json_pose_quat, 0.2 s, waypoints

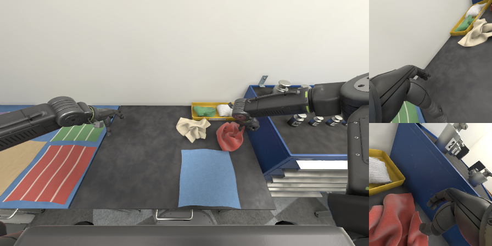R 522 -319 879, 0 0 -100, 24 -97 0, 40, tips 13 13 104, 20 66 106, 5 65 106, -8 33 56, -18 33 50. L 480 311 962, 0 0 -100, -97 26 0, 81, tips 13 10 103, 20 -89 104, 5 -89 105, -8 -34 56, -17 -33 50. Base. Head 0 50. Camera 131 1 1397, 64 0 -77, 0 -100 0
{"right": {"position": [0.522, -0.319, 0.879], "rotation": [0.000, -0.993, -0.122, -0.002], "gripper": 0.040, "thumb": [0.013, 0.013, 0.104], "index": [0.020, 0.066, 0.106], "middle": [0.005, 0.065, 0.106], "ring": [-0.008, 0.033, 0.056], "little": [-0.018, 0.033, 0.050]}, "left": {"position": [0.480, 0.311, 0.962], "rotation": [0.002, 0.608, -0.794, 0.000], "gripper": 0.081, "thumb": [0.013, 0.010, 0.103], "index": [0.020, -0.089, 0.104], "middle": [0.005, -0.089, 0.105], "ring": [-0.008, -0.034, 0.056], "little": [-0.017, -0.033, 0.050]}, "base": [0.000, 0.000, 0.000], "head": [-0.001, 0.874]}

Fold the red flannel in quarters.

{"right": {"position": [0.521, -0.316, 0.857], "ring": [-0.008, 0.034, 0.055], "little": [-0.018, 0.033, 0.049]}, "left": {"thumb": [0.013, 0.011, 0.103]}, "head": [0.001, 0.874]}
